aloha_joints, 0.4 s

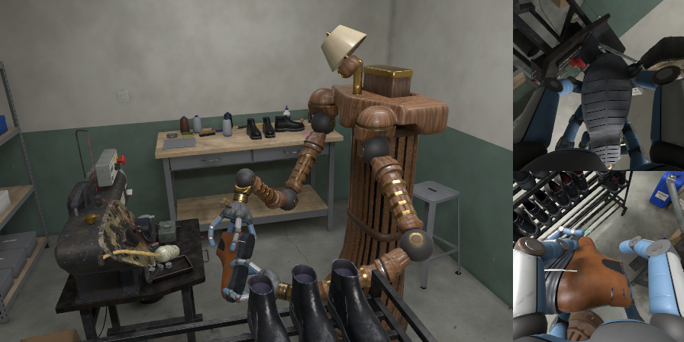R joints -30 39 -8 92 12 -92 138, 724 278 993, 40 47 -78, 3 -86 -51, 120, tips 0 -72 179, 65 -1 179, 0 68 178, -68 0 179. L joints 87 63 -115 91 3 33 -36, 722 367 902, 73 -68 -3, 68 73 -5, 89, tips 0 72 178, 40 -3 178, 6 -36 178, -69 2 178. Torso joints 325. Base. Camera 975 1619 1823, -25 -90 -36, -96 28 -4
[1.514, 1.094, -2.000, 1.589, 0.058, 0.576, -0.633, 0.46, 0.000, 0.072, 0.178, 0.040, -0.003, 0.178, 0.006, -0.036, 0.178, -0.069, 0.002, 0.178, -0.527, 0.676, -0.144, 1.614, 0.213, -1.614, 2.411, 0.61, 0.000, -0.072, 0.179, 0.065, -0.001, 0.179, 0.000, 0.068, 0.178, -0.068, 0.000, 0.179, 0.325, 0.000, 0.000, 0.000]

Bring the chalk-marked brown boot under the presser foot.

[1.514, 1.095, -1.999, 1.590, 0.057, 0.576, -0.634, 0.38, 0.001, 0.043, 0.173, 0.000, 0.009, 0.156, -0.002, 0.005, 0.153, -0.037, -0.016, 0.171, -0.524, 0.675, -0.140, 1.647, 0.214, -1.646, 2.414, 0.69, 0.000, -0.077, 0.179, 0.076, 0.000, 0.179, 0.000, 0.078, 0.179, -0.078, 0.000, 0.179, 0.325, 0.000, 0.000, 0.000]
